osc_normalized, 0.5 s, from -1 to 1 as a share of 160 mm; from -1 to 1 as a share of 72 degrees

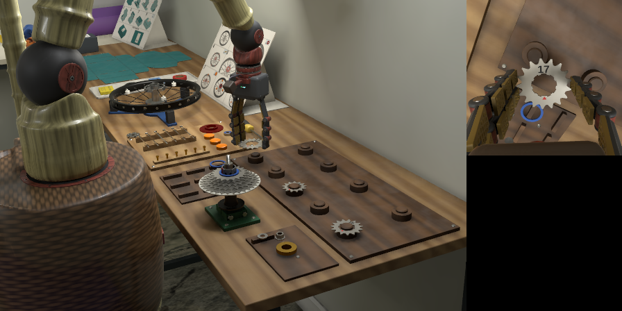R 522 285 887, 0 0 -100, 57 -82 0, 71. Camera -1 -1190 1487, 28 88 -38, 94 -32 -6

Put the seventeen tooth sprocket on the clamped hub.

[-0.335, -0.562, 0.346, -0.001, 0.003, -0.165, 0.00]
